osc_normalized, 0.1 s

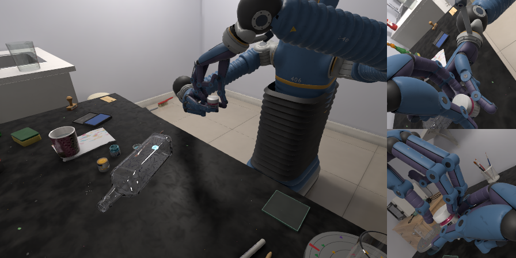R 898 83 204, -17 98 -5, 98 17 7, 10, tips 16 29 145, 15 70 142, 6 37 73, -9 36 58. L 916 78 239, 2 -1 -100, -19 98 -2, 50, tips 15 -9 144, 23 -74 142, 6 -74 142, -9 -31 71. Camera 1340 444 459, -59 -63 -50, -72 69 -1

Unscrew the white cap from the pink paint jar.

[-0.001, -0.005, 0.001, 0.000, 0.000, 0.000, 1.00, 0.000, 0.000, 0.000, 0.000, 0.000, 0.000, 0.000, 0.000, 0.000, 0.000, 0.000, 0.000, -0.002, 0.002, -0.002, -0.001, -0.001, -0.023, 0.13, 0.000, 0.000, 0.000, 0.000, 0.000, 0.000, 0.000, 0.000, 0.000, 0.000, 0.000, 0.000]
